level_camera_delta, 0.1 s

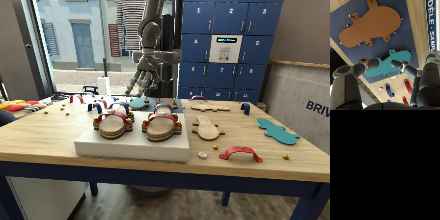R -78 191 772, 0 100 -2, -50 -2 -87, 28, tips 0 -27 158, 30 118 163, 0 25 160, -30 125 157. Base. Camera 284, 1 36 93, 100 -3 0

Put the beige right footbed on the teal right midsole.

R551504511500524500501t500500500i500504496m500500500r500500500 B500500500
